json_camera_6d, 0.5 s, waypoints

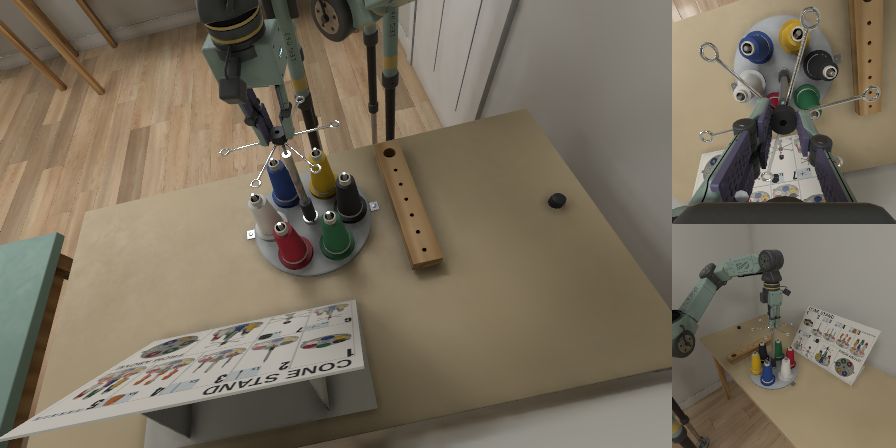R -93 -150 502, 13 48 87, 99 1 -15, 25. Base. Camera 646, -13 -48 -87
{"arm": {"position": [-0.093, -0.150, 0.502], "rotation": [0.077, -0.877, 0.475, 0.989, 0.006, -0.150], "gripper": 0.025}, "base": [0.000, 0.000, 0.000]}

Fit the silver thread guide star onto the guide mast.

{"arm": {"position": [-0.092, -0.147, 0.507], "rotation": [0.069, -0.877, 0.476, 0.989, -0.002, -0.146], "gripper": 0.000}, "base": [0.000, 0.000, 0.000]}
